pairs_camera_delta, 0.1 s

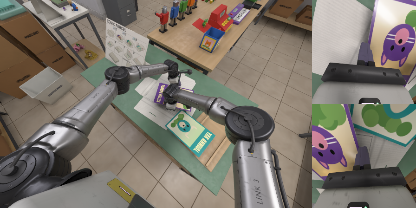R 111 24 693, 17 48 86, -28 86 -43, 0. L 163 -142 765, 44 49 76, -28 87 -40, 0. Base. Camera 1527, 0 -43 -90

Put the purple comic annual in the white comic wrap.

R: position x=-41 y=-11 z=+15 rotation rx=+1.0 ry=+4.0 rz=+8.3 grip=+1 | L: position x=-18 y=+7 z=+11 rotation rx=-1.1 ry=+3.6 rz=+7.9
